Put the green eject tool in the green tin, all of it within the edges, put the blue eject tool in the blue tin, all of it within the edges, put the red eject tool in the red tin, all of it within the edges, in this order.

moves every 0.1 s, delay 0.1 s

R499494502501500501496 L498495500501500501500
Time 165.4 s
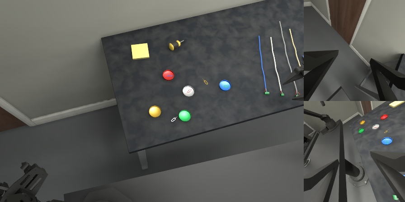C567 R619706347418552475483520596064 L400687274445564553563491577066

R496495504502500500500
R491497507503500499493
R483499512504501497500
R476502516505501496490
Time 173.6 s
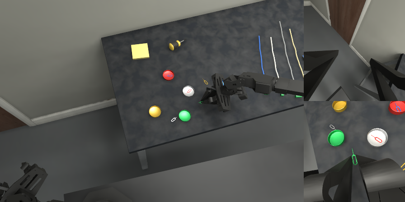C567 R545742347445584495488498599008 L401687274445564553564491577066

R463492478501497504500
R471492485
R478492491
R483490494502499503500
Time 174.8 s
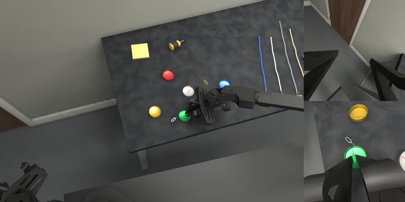C567 R534747340444583494485497599008 L401687274445564553564491577066

R495504499
R496500499
R497497499
R498496499501499501508
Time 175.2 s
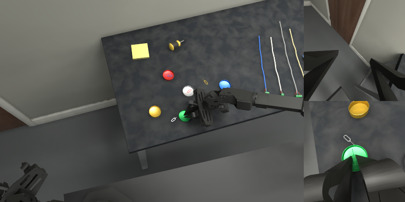C567 R533749340443582494485497599008 L401687274445564553564491577066

hold
hold
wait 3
R495480501501499503500 L503495504500502502500
R494466502502500504500 L509496509500504503496
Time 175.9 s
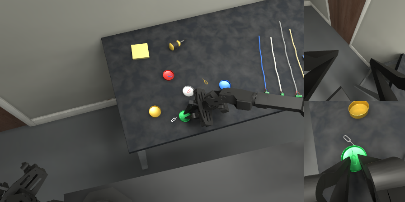C567 R533749340443582494485497599016 L401687274445564553564491577066

R500458503 L517498516500508503500
R509452504502501504500 L522500522500511503497
R521447504 L528503527499515502500
R532448505 L532504531499517502495
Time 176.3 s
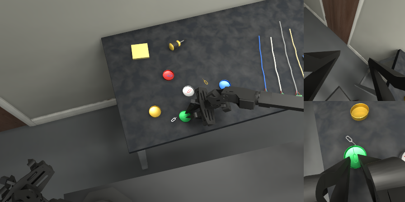C567 R538743339444583494484497599016 L408688281451564559573493568054

R542449505 L538506536498520503500
R550450504 L542508540498522503496
R554452501501501505500 L544511543497524502500
R557454500 L544513544496525502495
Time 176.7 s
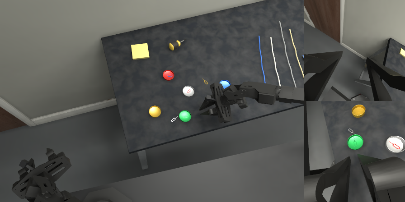C567 R552734339444582494484496599016 L419691292463564567586496551050

R558456499 L544515543496525502500
R559458498 L545514543497524502496
R560460498 L544510545498524503500
R560461497 L544506547499524503495
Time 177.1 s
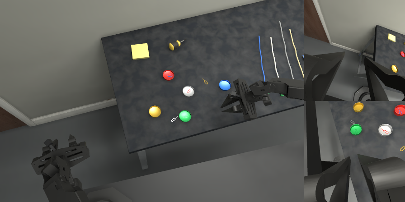C567 R574724338443582494484496599016 L436697307484568572597499522036

R561464497 L543505548500525503500
R560466497 L544504548501525503496
R555469498 L545505548501524503500
R548472498 L546507547501524502495
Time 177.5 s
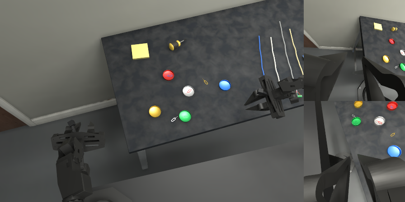C567 R592717337442581494485496599016 L450701321502570572600502495027

R537475498 L547507547500524502500
R527479498 L546509546500524502496
R516484499 L547510547500524501500
L548511547500524501495
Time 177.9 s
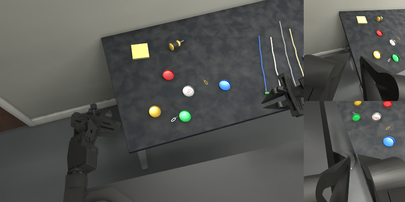C567 R601713336442581494485497599016 L463706332518572567595504470023

L548511548500523500500
L549511548499523500500
L549511548499524501500
L548512549499524501500
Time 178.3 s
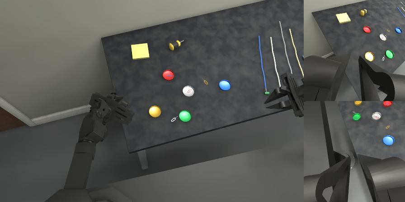C567 R601713336442581494485497599016 L478713346533574558584504446018

L548513548500525501500
L547514546500525501497
L547514545500525501500
L547514545500525501500
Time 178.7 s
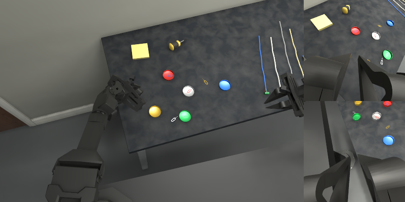C567 R601713336442581494485497599016 L492720359546576545567504425015

L547515545500525502500
L546516545500525502500
L546517544500525502500
L545518543500525502500
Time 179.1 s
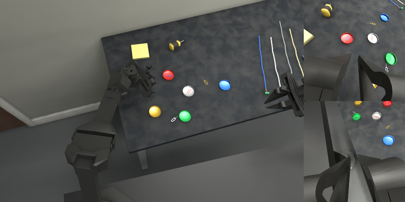C567 R601713336442581494485497599016 L505728372555579529544502410015

L540516538500523501500
L535514533500520501500
L527509526501515501500
L521505520502511500500
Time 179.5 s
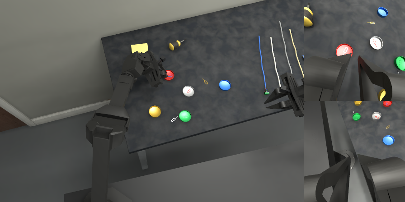C567 R601713336442581494485497599016 L516737382558580514523500403015

L515500515502507500500
L511495511502505499500
hold
L505489506
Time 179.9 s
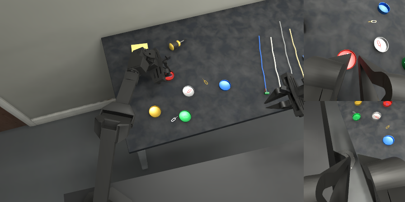C567 R601713336442581494485497599016 L519740385558581509516499401015

hold
hold
L504491506
L503494509
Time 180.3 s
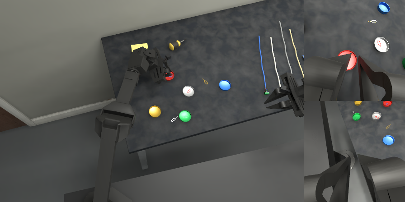C567 R601713336442581494485497599016 L519740385559581509516499401015

L504498513504500499500
L504502515505500498500
L504505512
L503507507504500499500
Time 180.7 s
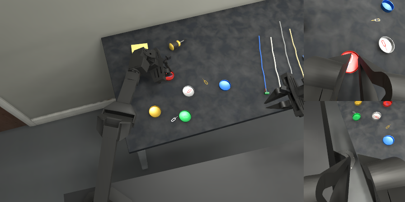C567 R601713336442581494485497599016 L520745388559580510516500401015

L502502505
L502498503
hold
hold
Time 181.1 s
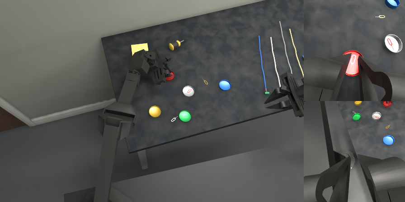C567 R601713336442581494485497599016 L520747388559580511516502401015

L503493502
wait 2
L499495503502500498500
L496498504502499498500
L495500505
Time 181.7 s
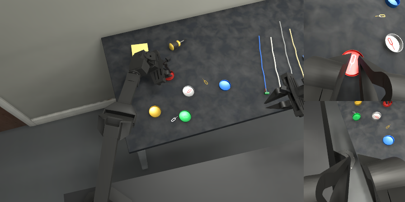C567 R601713336442581494485497599016 L520748388559580511516502401015

L494500505
L495504502500499500500
L494510498499500501500
L494512497498500501500
L494512497498500502492
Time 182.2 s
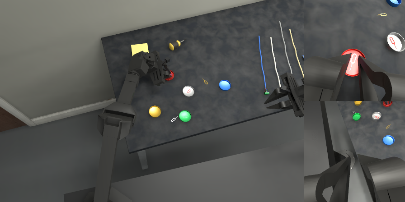C567 R601713336442581494485497599016 L519749388560579512517502401015

L494512497498500502500
hold
hold
L494512497498500502497
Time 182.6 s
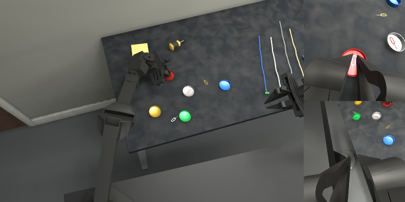C567 R601713336442581494485497599016 L519749388560579512517502401008

L494512497498500502504
hold
hold
hold
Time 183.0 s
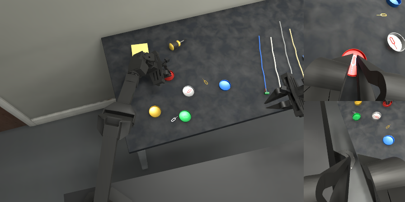C567 R601713336442581494485497599016 L519749388560579512517502401008

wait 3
L496519493496501507500
L498527489493501512500
L498536485491502517500
L498545480489503519490
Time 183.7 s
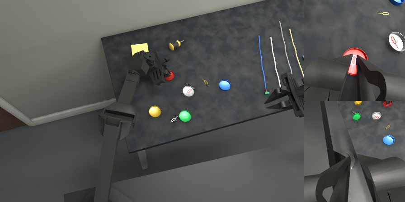C567 R601713336442581494485497599016 L519749389554584510518500402008

L496546480490504516500
L494546480
L493546481
L494542483492502507500
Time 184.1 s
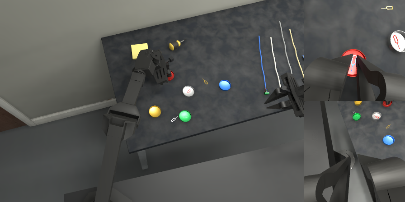C567 R601713336442581494485497599016 L520749388548587509517501401008

L497524490498501504500
L501502498504501501500
L502483502505501500500
L504467504
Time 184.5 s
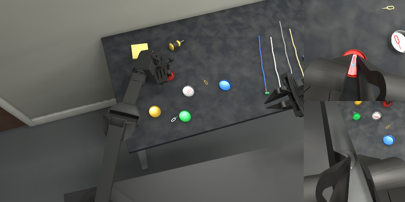C567 R602713336442581494485497599016 L520749388548587512517504402008

L511461502501499500500
L520458501502497498500
L535461498504494496500
L547461497506493495500
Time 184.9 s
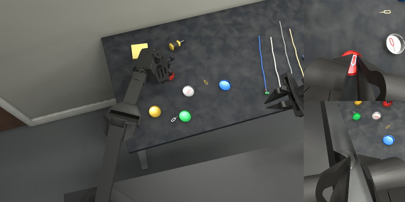C567 R602713336442581494485497599016 L524745387547587511522500402008

L556462495507491494500
L562465493506491494500
L564470493506490494500
L565473493506490494500
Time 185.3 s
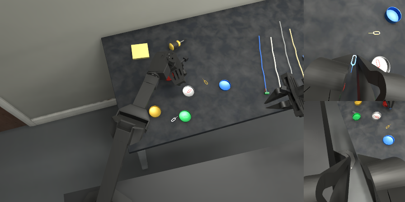C567 R602713336442581494485497599016 L540743384549585517531501405008

L566475494507489494500
L567476494507489493500
L567480493507489493500
L565486491506490493500
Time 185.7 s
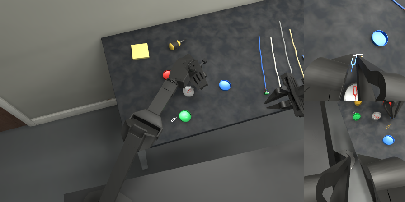C567 R602713336442581494485497599016 L559740381551582526544502410005

L560488492505491494500
L551488494505492494500
L534487498
hold
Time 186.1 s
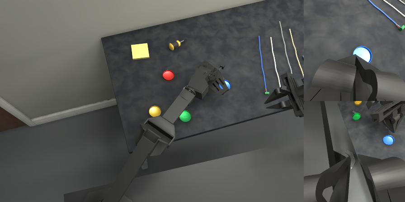C567 R602713336442581494485497599016 L576742377551580532552501415000

hold
hold
L503483507
hold
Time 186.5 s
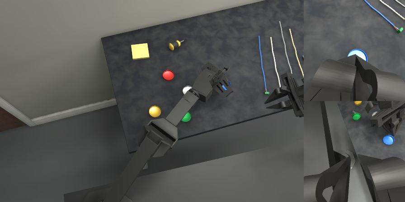C567 R602713336442581494485497599016 L576742377551579533552502415000

hold
R498493502501500502500 L503479504503500497500
hold
hold
hold
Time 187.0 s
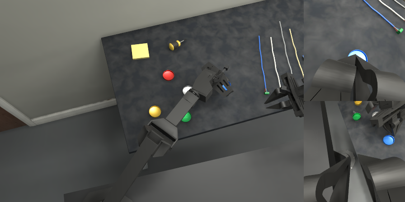C567 R602713336442581494485497599016 L577742377551579533552502415000

hold
R493494509 L495466503504499497510
R489495515500499502500 L487454501505498497508
R482497523500498502500 L475442497505497496500
R477499528501496502500 L463437493505495496504
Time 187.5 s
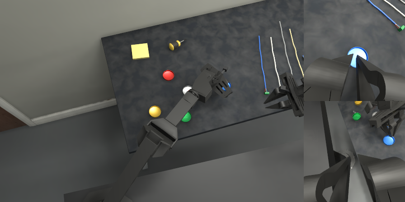C567 R600713338442581492484498599016 L575741375550580533553502415006

R471502532502495501500 L451442488504494496500
R466505536502493501500 L442449483504494497505
R461508542502492500500 L437453480503493498500
R459510547503490500500 L434457479503493498500
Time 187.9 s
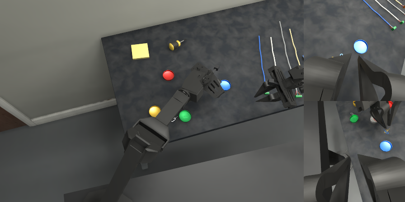C567 R592717346443582489478498597016 L560731370549579536557502418014

R457512549503490500500 L434461478503493498500
R457514549503490500500 L435464479503494498500
R457517548502490500500 L440466481503494498500
R458519547502489500500 L449468483503494498500
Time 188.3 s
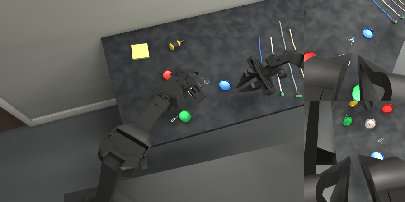C567 R577724362447583483466498594016 L537724361546580539563502422014

R460522546503489501500 L461471487
R462523545503490501500 L472475490502497498500
R467523539503491501500 L483479494
R473520532503492501500
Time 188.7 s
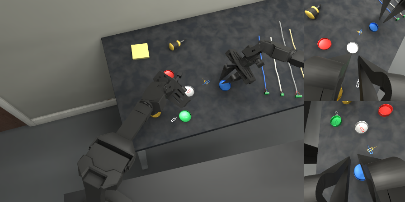C567 R566735374451584477455498589016 L526721357544580540566501425014

R479515524503493501500
R484509518
R489503513502497502500 L500483502504500499500
R492498510502498502500
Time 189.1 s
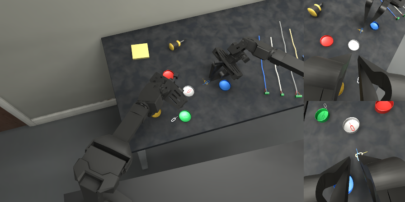C567 R561742379453585475450498587016 L525721357544581539566500425014

hold
hold
hold
hold
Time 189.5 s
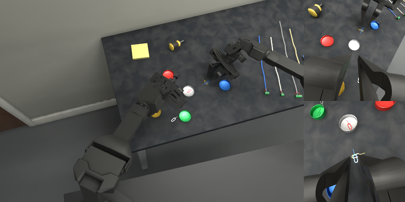C567 R560744380454585474448498586016 L525720357544581540566501425014

R495492505502499502500
R493497504503499502500
R493501503504498501500
R494501503
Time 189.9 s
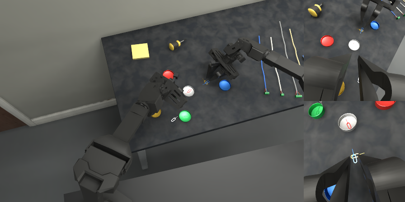C567 R560746380454585474448498585016 L525720357544581540566501425014

R493498502504497501500
R493495501504498502500
hold
hold
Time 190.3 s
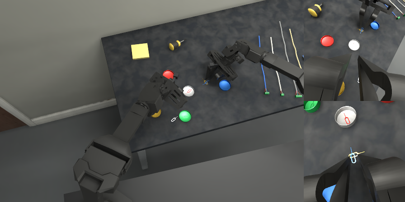C567 R560749381455586475447497585016 L525720357544581540566501425014

hold
hold
R496485499
R497484498
R498488498501499501500
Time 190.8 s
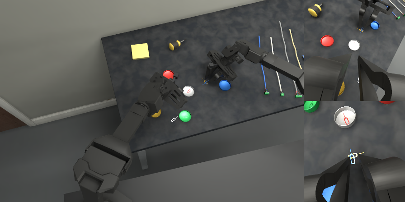C567 R560749381455586475447496585016 L525720357544581540566501425014

R498495497
R500503496500499499500
R502510494499498498500
R502511493
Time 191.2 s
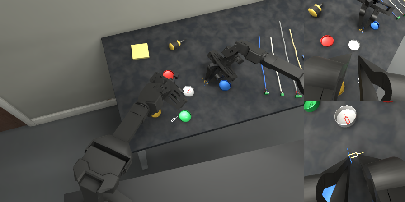C567 R560750380455586475447497585016 L525720357544581540566501425014

R502512493499498497491
hold
hold
hold
hold
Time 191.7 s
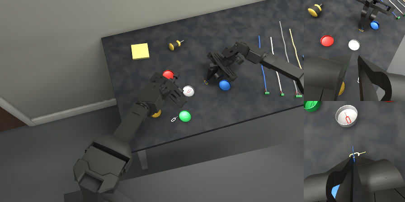C567 R560750380456586474446498584004 L525720357544581540566501425014

hold
R502511495500499498495
R502508496
R497493498501499501500
R493476500503500503500
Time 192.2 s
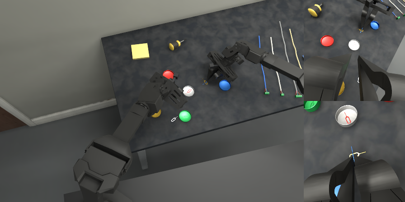C567 R560750380456586475447497585000 L525720357544581540566501425014

R492469501
R494464502504500503500
R500459503505501504500
R507454504507504506500
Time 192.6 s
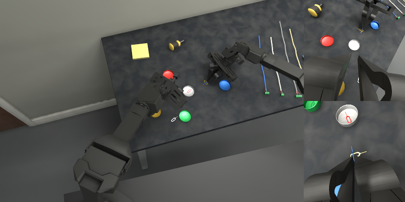C567 R560748380456586475447498585000 L525720357544581540566501425014

R520457502509506507500
R532462500511508508500
R539469499511508508500
R539476499511508508500
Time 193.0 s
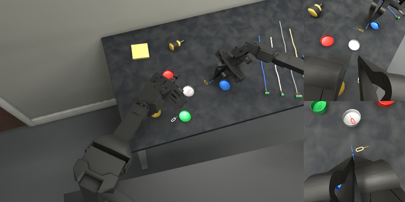C567 R569742378451586484452489587000 L525720357544581540566501425014

R532482499510507507500
R524486500508506506500
R514486501506505505500
R507485502505503504500
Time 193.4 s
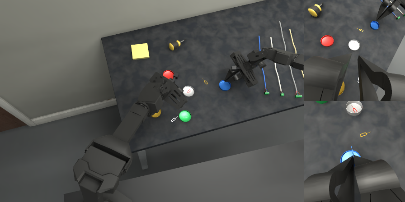C567 R578743376448585493458482589000 L525720357544581540566501425014

R502483503
hold
R498481505
hold
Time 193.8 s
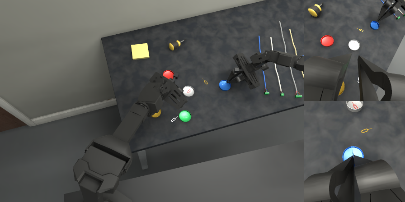C567 R580744376447585494459481589000 L525720357544581540566501425014

hold
R496492503502500502500
R494502501
R494508500502499501500
R496513498
R496509498
R496504499
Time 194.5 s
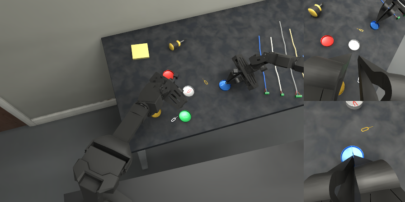C567 R579748376448585495459480589000 L525720357544581540566501425014

hold
R496496500501500501513
hold
hold
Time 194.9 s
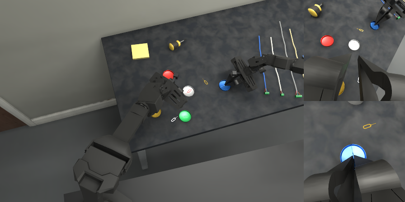C567 R579749376447585495459480589013 L525720357544581540566501425014

hold
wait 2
R494481502502500502503 L507481507504500498500
R493468504503500503500 L512479511505500498500
R499460503 L519482516
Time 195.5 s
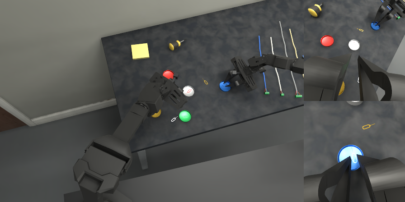C567 R579749376447585495460480589016 L525720357544581540566501425014

R507453503503500504500 L524491519
R518449500 L527503521
R532452496502501505500 L529509524502501499500
R543453494502501505500 L530516526
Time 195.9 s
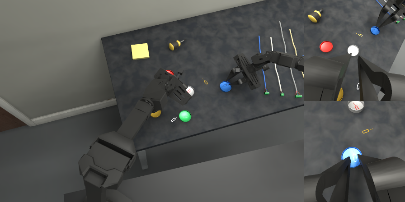C567 R584740374447584494459480589016 L532722362544580541566502425014

R551454491502501505500 L529521527
R555456489502501505500 L526523522502500498500
R555459488502501505500 L521521517
R550463489 L516516513
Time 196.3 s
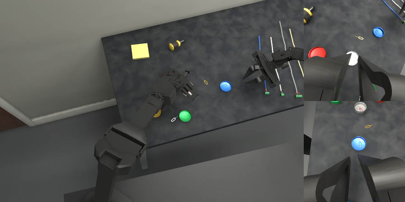C567 R601730371444583494460479589016 L539732368544580540565502424014

R544467490501501504500 L512511510
R534472492 L509504508
R525477494502500503500 L508498507
R514482496
